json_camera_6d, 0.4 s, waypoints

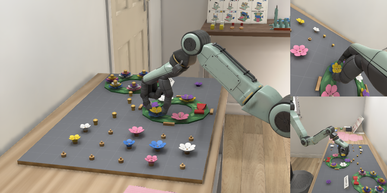R 36 36 1329, 0 93 37, -85 -19 49, 23, tips 19 25 149, 20 82 150, 8 53 88, -14 48 78. Camera 550, -3 -94 -35
{"arm": {"position": [0.036, 0.036, 1.329], "rotation": [-0.525, 0.314, -0.791, -0.851, -0.194, 0.488], "gripper": 0.023, "thumb": [0.019, 0.025, 0.149], "index": [0.020, 0.082, 0.150], "middle": [0.008, 0.053, 0.088], "ring": [-0.014, 0.048, 0.078]}}

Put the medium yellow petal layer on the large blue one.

{"arm": {"position": [0.035, 0.024, 1.323], "rotation": [-0.526, 0.314, -0.790, -0.851, -0.193, 0.489], "gripper": 0.026, "thumb": [0.019, 0.022, 0.149], "index": [0.020, 0.084, 0.150], "middle": [0.008, 0.053, 0.088], "ring": [-0.014, 0.048, 0.078]}}
